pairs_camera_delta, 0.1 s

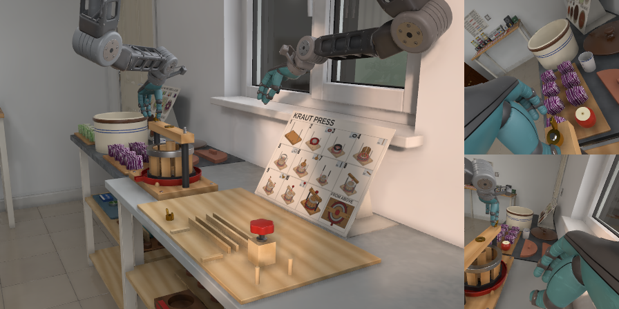R 101 -176 1448, -45 86 25, -28 -40 87, 20, tips 15 29 124, 23 64 125, 6 64 126, -10 40 66. L -290 -146 1686, -1 97 23, 67 17 -72, 50, tips 19 -14 125, 24 -79 126, 6 -79 125, -10 -40 66. Base. Camera 466, 0 -97 -22

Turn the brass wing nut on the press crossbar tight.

R: position x=+0 y=+0 z=+0 thumb thumb_x=+0 thumb_y=+0 thumb_z=+0 index index_x=+0 index_y=-1 index_z=+0 middle middle_x=+0 middle_y=+0 middle_z=+0 ring ring_x=+0 ring_y=+0 ring_z=+0 | L: position x=-24 y=-1 z=+6 rotation rx=-0.5 ry=+2.4 rz=+0.6 grip=+2 thumb thumb_x=-5 thumb_y=+2 thumb_z=+0 index index_x=+0 index_y=+0 index_z=+0 middle middle_x=+0 middle_y=+0 middle_z=+1 ring ring_x=+0 ring_y=+0 ring_z=+0 | base forward=+0 left=+0 turn_left=+0.0
